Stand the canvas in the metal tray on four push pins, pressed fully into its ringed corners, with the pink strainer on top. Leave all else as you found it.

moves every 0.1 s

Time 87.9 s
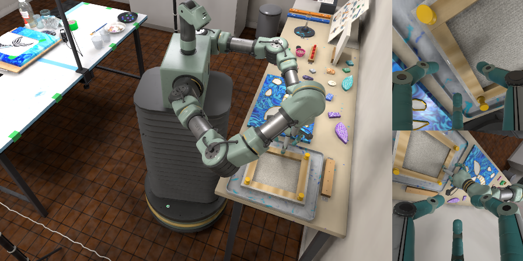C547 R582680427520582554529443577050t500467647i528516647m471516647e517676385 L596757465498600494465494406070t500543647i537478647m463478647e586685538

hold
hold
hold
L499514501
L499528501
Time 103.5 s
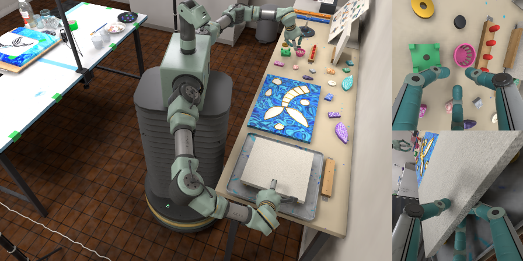C547 R574763412533549581481587454019t500479646i510513645m491513645e491706378 L650751655543588518581453534030t500523647i520489647m480488647e554701653

Rt500495500i510502501m488500501
Rt500490500i516503501m483503501
Rt500489500i515505501m484505501
Rt500492500i512502501m487504500
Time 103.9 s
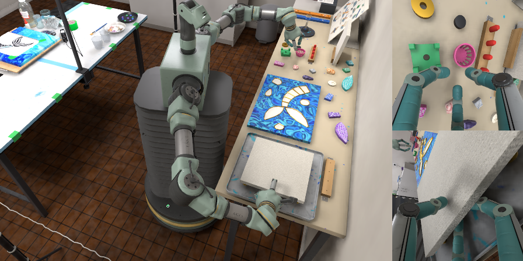C547 R574764412532550581481587454036t500472646i521515646m479514646e491706378 L650751655543588518581453534030t500523647i520489647m480488647e554701653

Rt500497500i505501500m494501500
R498499498i502499500m499499500 L499499499500498500500i499500500m501501500
R495497490 L502500498500492500500t500496499i495503498m505503498
R491494480 L505501497500486500500t500499500i499500500m500501500
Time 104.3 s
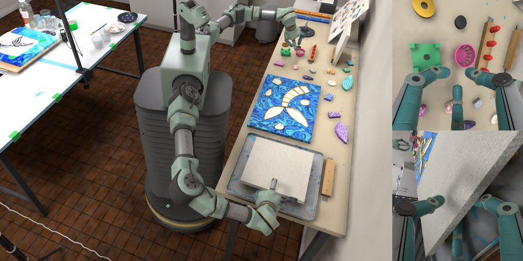C547 R574764411532550580481587454049t500467646i528516646m471516646e491706378 L650751655543588519580453537028t500522646i519489646m481489646e554701652

R488481474 L507502496500482500500m500500501
R487468472 L508502496500480500500m498499501
R486455472499501501500 L508503496500479500500
R484451474498503502500 L508503497500479500500
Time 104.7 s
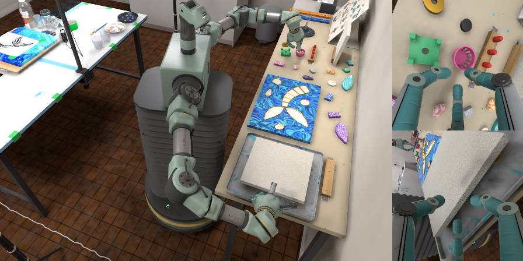C547 R571757403533550580481586454049t500467646i528516646m472516646e488702378 L652752654538588527572453551027t500521646i519489646m481489647e560701648

R483453478495506503500 L508503497500479500500
R482459483493508504500 L508502497501479500500
R480463487490511506500e468483502 L507503497501479500500
R479464489489513507500e466486504 L507503497500480500500e522497475
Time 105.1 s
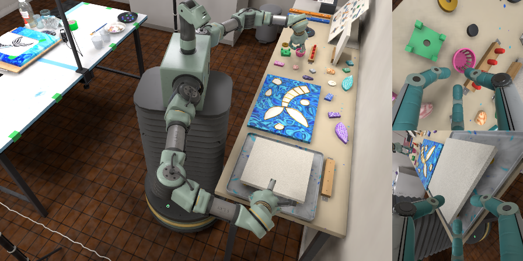C547 R565742395536556574474583450049t500467646i528516646m472516646e478695378 L655754653530588536557453568028t500522646i519489646m481489647e568702641

R478465489488514508500 L506504498500482500500e522496476
R477465489488514508500 L506504499500484499500e522495477
R477466489488514508500 L507512501500485500500e521501473
R479468490488513507500 L508519504500486500500e522506470
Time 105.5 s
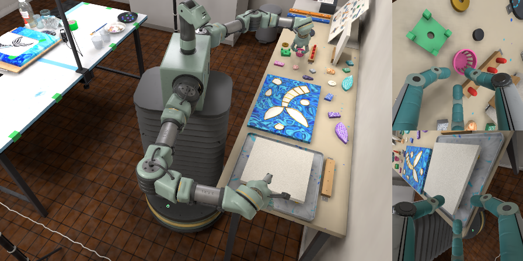C547 R557729390542571557456570444049t500467646i528516646m472516646e466691380 L658756653521588542539453579028t500522646i519489646m481489647e575701634

R486476493492510505500 L506520505500490500500e518508475
R492487497 L503518506
R497495500 L501515505
L500513505
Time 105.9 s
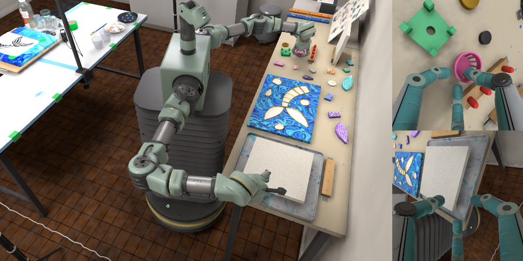C547 R554724388543577548448564444049t500467646i528516646m472516646e462690382 L659762654517588543532453582028t500522646i519489646m481489647e579703627

L500509503
hold
hold
Lt500496500i497502500m504502500
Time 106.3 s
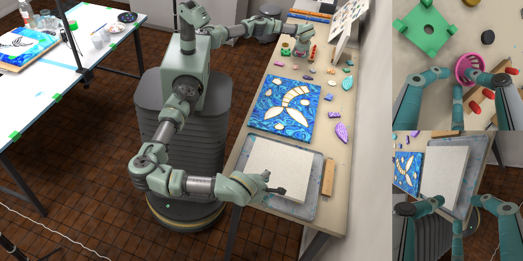C547 R554724388543577548448564444049t500467646i528516646m472516646e462690382 L660766655517588543532453582028t500522646i519489646m481489647e580705626

Lt500495500i496502500m505502500
Li496503500m505503500
Lt500495500i496503500m505503500
Lt500495500i496503500m505503500
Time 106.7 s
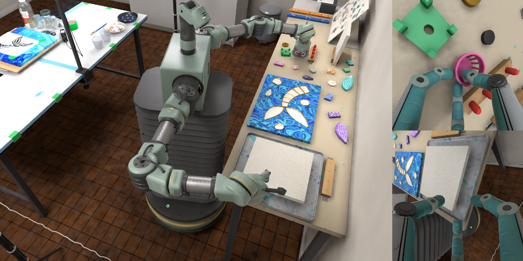C547 R554724388543577548448564444049t500467646i528516646m472516646e462690382 L660766655517588543532453582016t500515647i515492647m486492647e580705626

Lt500495500i496502500m505503500
Lt500495500i495502500m505503500
Lt500495500i495502500m505503500
Lt500495500i495503500m505503500
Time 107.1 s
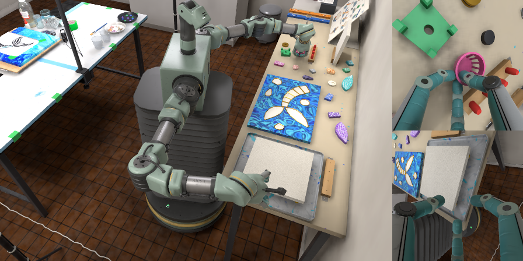C547 R554724388543577548448564444049t500467646i528516646m472516646e462690382 L660766655517588544532453582006t500511647i510494647m491495647e580705627

Lt500499499i499501499m502501498
Lt500496497i494504496m507504495
Lt500492495i490507493m512507492
Lt500489494i488508492m513509491
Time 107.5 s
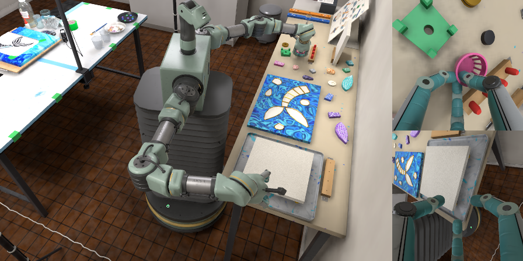C547 R554724388543577548448564444049t500467646i528516646m472516646e462690382 L660766655517588543532453582002t500510646i507495645m493495646e580705627

Li490507493
Lt500489494i491506494
Lm511508493
hold
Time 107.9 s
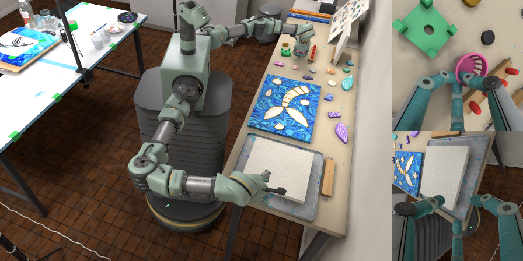C547 R554724388543577548448564444049t500467646i528516646m472516646e462690382 L660766655517588544532453582000t500509646i506495645m494496646e580705627

Li492507495m510509493
hold
L498487499
L498468497
L497449495
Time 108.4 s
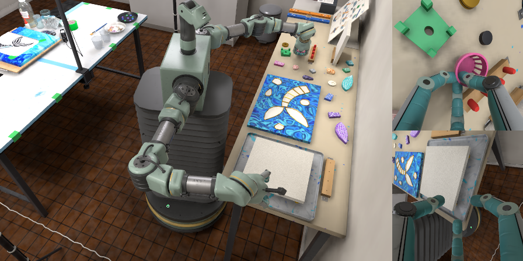C547 R554724388543577548448564444049t500467646i528516646m472516646e462690382 L660762655517588544532453582000t500509646i506496645m494496646e579703627

L496440493
L494442489500502500500
L492449483500504500500
L488461472500509501500i493508495m510510493
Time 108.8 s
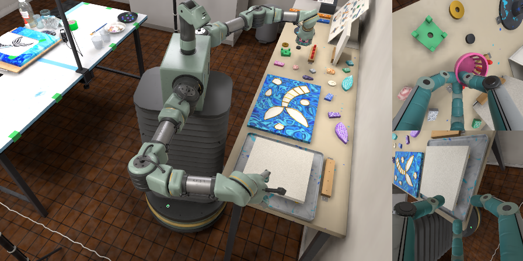C547 R554724388543577548448564444049t500467646i528516646m472516646e462690382 L659745652518588543533453582000t500509646i506496645m494496646e577692631

L483474460500513501500
L479486450500518502500
L476494442500520502500
L475498438500522502500
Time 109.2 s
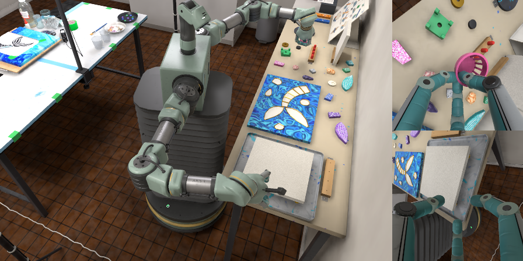C547 R554724388543577548448564444049t500467646i528516646m472516646e462690382 L653736635525588540549453574000t500509646i507496645m494496646e572687637

L475499437500522502500
L475499437499522502500
L475499437499522502500i493507495m509511493
L474500437499522502500
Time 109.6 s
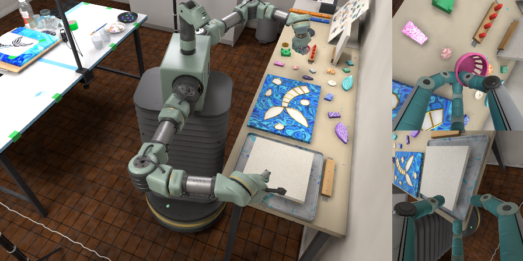C547 R554724388543577548448564444049t500467646i528516646m472516646e462690382 L646736616532589534565454560000t500509646i507496645m494496646e570687638

L475500437499523502500
L475499437499523502500
L475499437499523502500
L475499438500522502500
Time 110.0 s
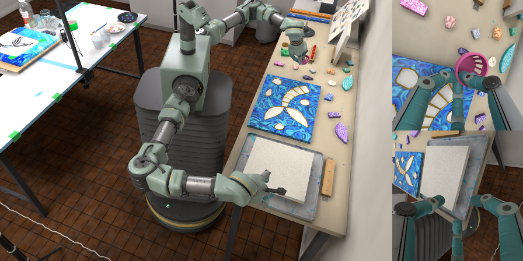C547 R554724388543577548448564444049t500467646i528516646m472516646e462690382 L637736591538590522581456538000t500510646i507496645m494497646e573686635

L475499438500522502500i494507496
L476499438500522502500
L476499438499523501500
L476499438499523501500
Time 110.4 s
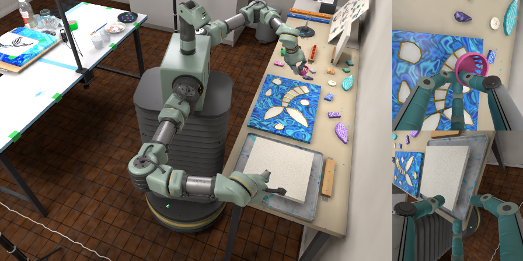C547 R554724388543577548448564444049t500467646i528516646m472516646e462690382 L629736568541590512589457515000t500510646i507496645m494497646e579685627

L475499438499522502500
L475499438500522502500
L476499438500522502500
L476499438500523502500t500488494i495507496m508511493
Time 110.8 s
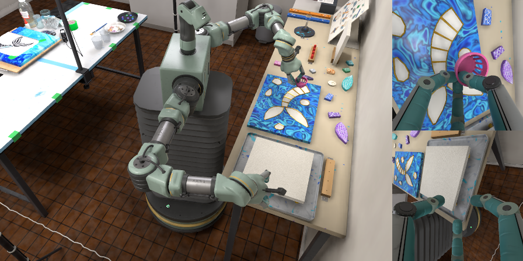C547 R554724388543577548448564444049t500467646i528516646m472516646e462690382 L620736546541591501591459491000t500510646i507496645m494497646e585684615

L476499438499523501500
L475499439499522501500
L475499439499522502500
L476498438499522502500
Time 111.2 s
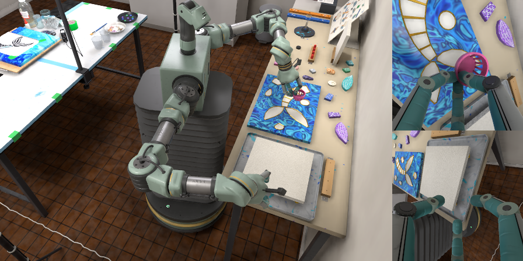C547 R554724388543577548448564444049t500467646i528516646m472516646e462690382 L613736527539592492587460470000t500510646i507496645m493497646e591684601

L476498438499523502500
L476499438500523501500
L476499438500522501500i496507496
L476499438500522501500
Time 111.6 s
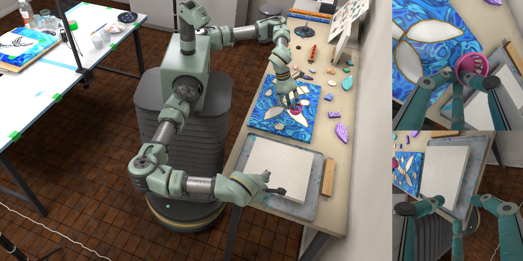C547 R554724388543577548448564444049t500467646i528516646m472516646e462690382 L604736502533593481575462445001t500510646i507496645m493497646e594684583

L476498438499522502500
L476499438499523502500
L476499438499523501500
L477499438499522501500
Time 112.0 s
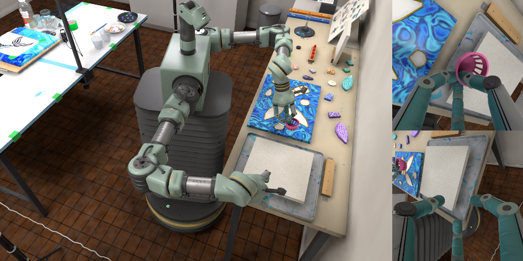C547 R554724388543577548448564444049t500467646i528516646m472516646e462690382 L596737480524593473558464427001t500510646i507496645m493497646e594685565

L477498438499522501500
L477501440499521501500
L479505445499518501500t499487493i497507497
L482512453499514501500
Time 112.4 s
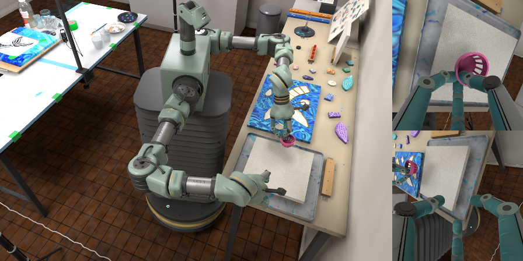C547 R554724388543577548448564444049t500467646i528516646m472516646e462690382 L588737459516593468539464415001t500510646i507496645m493497646e590686547

L485520464499509501500
L488527472499505500500
L490531477
L492527483
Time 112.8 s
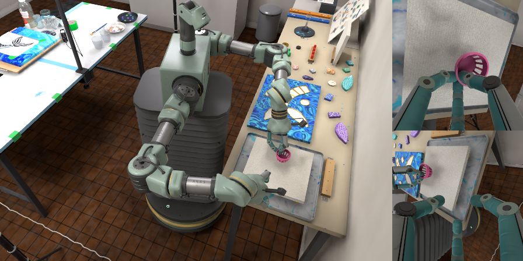C547 R554724388543577548448564444049t500467646i528516646m472516646e462690382 L584746447512593466532464412001t500510646i507496645m493497646e586693537

L495516491
hold
hold
hold
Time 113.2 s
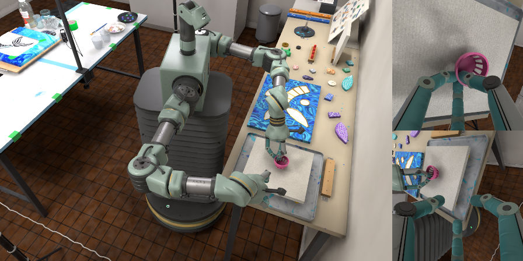C547 R554724388543577548448564444049t500467646i528516646m472516646e462690382 L583750444512593466532464412001t500510646i507496645m493497646e585695535

L499498501
L499499501
L499502501
L499505501
L499508501
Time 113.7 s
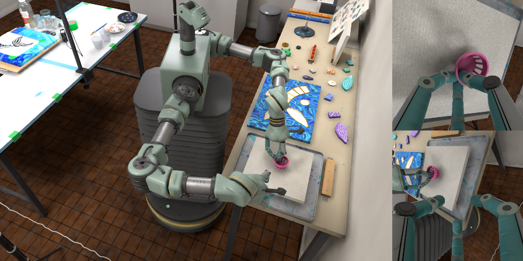C547 R554724388543577548448564444049t500467646i528516646m472516646e462690382 L583751444512593466532464412001t500510646i507496645m493497646e585696535

L499508501t499490495i498505498m506507496
Lt500496498i499502499m502503498
Lt500501500i501500500m499500500
Lt500502500i502499500m498499500
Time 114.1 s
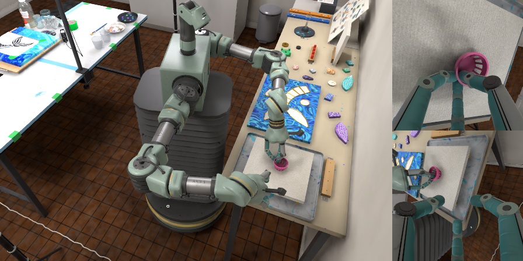C547 R554724388543577548448564444049t500467646i528516646m472516646e462690382 L583754444512593466532464412002t500511647i507496646m493496646e585698534

Lt500503500i503499500m497499500
Lt500504500i504498500m496498500
Lt500510499i509495500m490494500
Lt500507500i508495501
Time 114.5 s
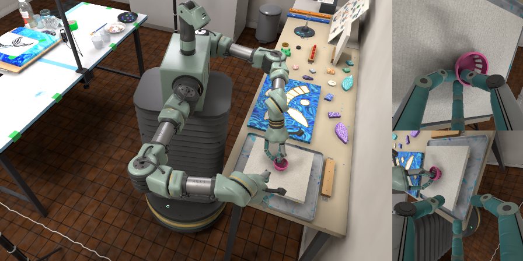C547 R554724388543577548448564444049t500467646i528516646m472516646e462690382 L583754444512593466532464412012t500516647i511494646m489494646e585698534

hold
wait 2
Li501499500
hold
hold
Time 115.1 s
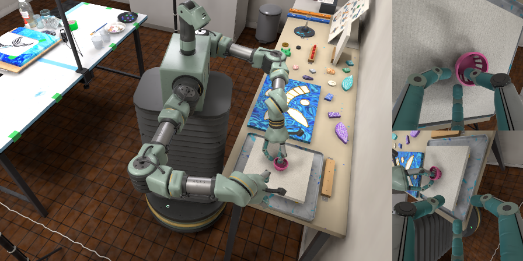C547 R554724388543577548448564444049t500467646i528516646m472516646e462690382 L583754444512593466532464412025t500521647i518490646m482490646e585698534

hold
L499499502
hold
hold
L499499502
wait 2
L498483505t500503500i503499500m497498500
L497468509t500504500i504498500m496498500
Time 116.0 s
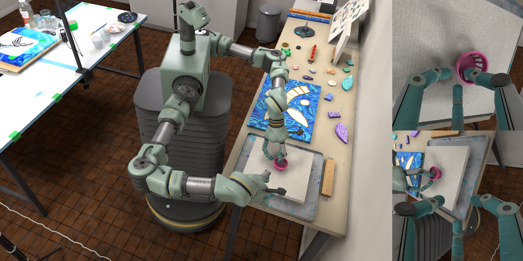C547 R554724388543577548448564444049t500467646i528516646m472516646e462690382 L583751445512593466532464412028t500522647i519489646m481489646e585697535

L498457517499500499500t500512500i511494500m489494500e506477514
L499456526498500499500t500519500i517490500m484490500
L502457537496500499500t500517500m485491500
L504458546494500498500t500511500i510494500
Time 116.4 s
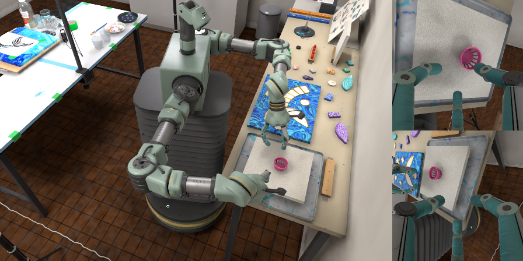C547 R554724388543576548448564444049t500467646i528516646m472516646e462689382 L583737454514592463532461414064t500541647i534480647m466480646e588689543

L505460552493500498500i505497500
L505460554493500497500
L505460554494500498500
L505462551494500498500
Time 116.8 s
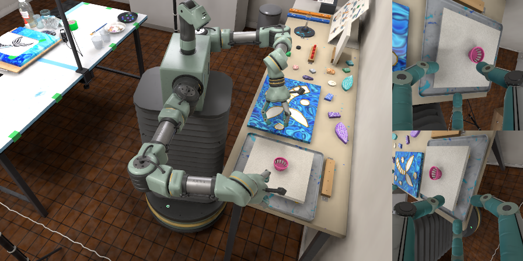C547 R554724388543577548448564444049t500467646i528516646m472516646e462689382 L585723472517588455530452417070t500543647i537479647m463479646e593683563

L503474536
L501486519
hold
hold
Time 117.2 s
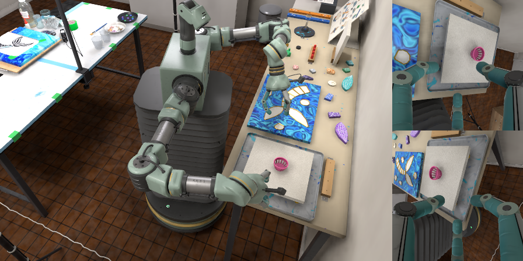C547 R554724388543577548448564444049t500467646i528516646m472516646e462689382 L586718478517587453530450419070t500543647i537479647m463479646e594680573

hold
hold
hold
hold
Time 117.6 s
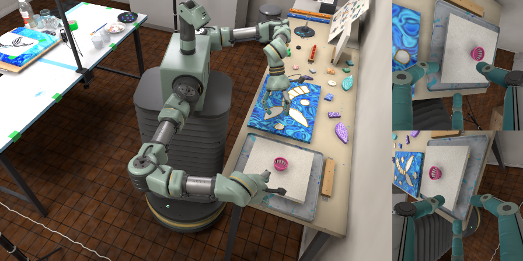C547 R554724388543577548448564444049t500467646i528516646m472516646e462689382 L586718478517587453530450418070t500543647i537479647m463479646e594680573

hold
hold
hold
hold
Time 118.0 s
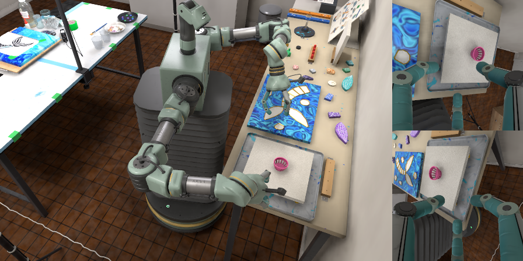C547 R554724388543577548448564444049t500467646i528516646m472516646e462689382 L586718478517587453530451418070t500543647i537479647m463479646e594680573

hold
hold
hold
hold
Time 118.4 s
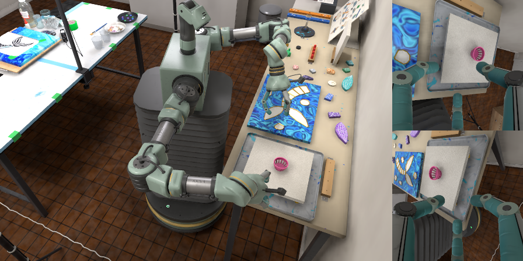C547 R554724388543577548448564444049t500467646i528516646m472516646e462689382 L586718478517587453530450418070t500543647i537479647m463479646e594680573

done
